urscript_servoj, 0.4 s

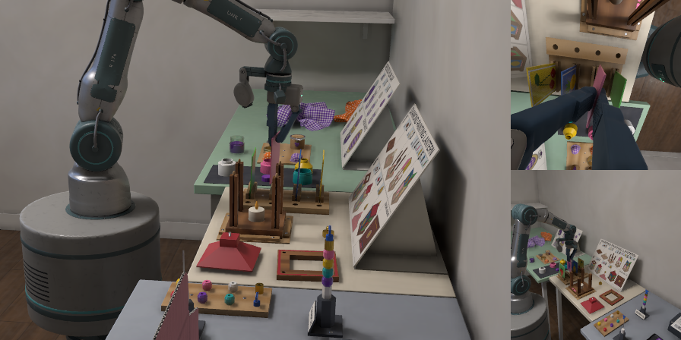R joints 37 10 111 1 61 -67, 388 -268 156, -1 3 -100, -49 87 3, 2. Torso joints 26. Base. Camera -904 -1454 637, 68 66 -30, 70 -71 1
servoj([0.6526, 0.1728, 1.9296, 0.0186, 1.0645, -1.1718])
rq_move(250)
set_torso([0.026])
set_base([0.000, 0.000, 0.0000])

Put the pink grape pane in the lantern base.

servoj([0.7819, 0.0620, 1.9011, 0.0143, 1.1841, -0.6951])
rq_move(255)
